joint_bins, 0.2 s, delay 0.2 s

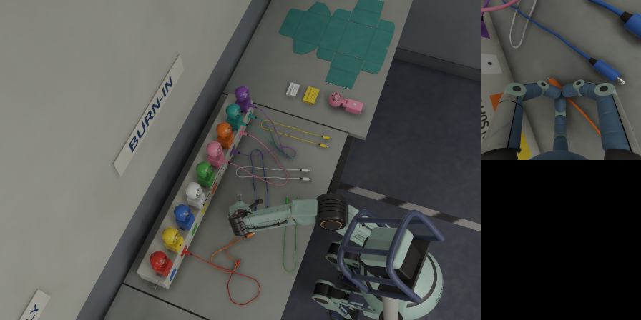R joints -17 25 86 -49 60 -73, 594 22 8, 27 -54 -79, -35 71 -61, 4, tips 0 -9 130, 9 5 133, -10 5 133. Torso joints 53. Base. Camera 211 709 1868, 22 -42 -88, -92 -40 -4

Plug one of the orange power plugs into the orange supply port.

128 126 127 129 130 125 0 128 130 127 127 128 127 128 128 128 128 128 128 128
